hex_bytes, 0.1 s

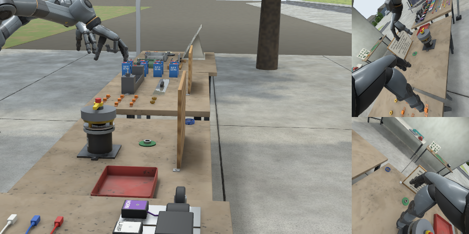R -260 262 1834, 1 100 1, 100 -1 -1, 96, tips 17 -13 122, 29 106 123, 6 107 125, -13 40 67. L -417 264 2102, 1 100 0, -66 1 75, 96, tips 17 13 122, 29 -106 123, 6 -107 125, -13 -40 67. Base. Camera 591, 0 27 96, 100 -1 0

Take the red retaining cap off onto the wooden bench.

7F67FF7FF8008008000008008008008008008008008008008008008007FE7FA8028008008000008008008008008008008008008008008008008447FF78C
